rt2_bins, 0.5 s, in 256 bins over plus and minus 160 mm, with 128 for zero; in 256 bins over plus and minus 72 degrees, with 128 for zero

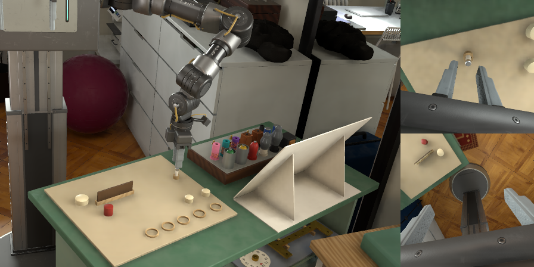R 383 -53 509, 0 0 -100, 0 -100 0, 110. L 382 391 72, 0 0 -100, 100 -9 0, 30. Base. Camera 1734 -133 925, -82 36 -46, 34 93 12

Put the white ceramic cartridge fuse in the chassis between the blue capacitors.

0 128 128 128 128 128 128 0 129 129 117 128 128 128 186 128 128 128
